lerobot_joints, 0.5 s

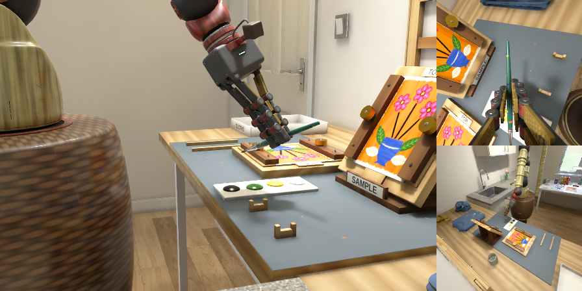R joints 1 -33 74 106 -70 27 -34, 445 -122 138, 35 -43 -83, -94 -17 -30, 8. Torso joints 255. Base. Camera -35 -666 270, 53 82 -21, 84 -54 -1
{"j1.pos": 0.9, "j2.pos": -32.7, "j3.pos": 74.2, "j4.pos": 105.7, "j5.pos": -69.9, "j6.pos": 26.6, "j7.pos": -34.0, "grip.pos": 6, "t1.pos": 255.4, "forward.pos": 0.0, "left.pos": 0.0, "turn_left.pos": 0.0}

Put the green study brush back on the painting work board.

{"j1.pos": 26.1, "j2.pos": -3.4, "j3.pos": 46.8, "j4.pos": 114.6, "j5.pos": -21.3, "j6.pos": 16.5, "j7.pos": -83.0, "grip.pos": 0, "t1.pos": 255.8, "forward.pos": 0.0, "left.pos": -0.1, "turn_left.pos": 0.0}
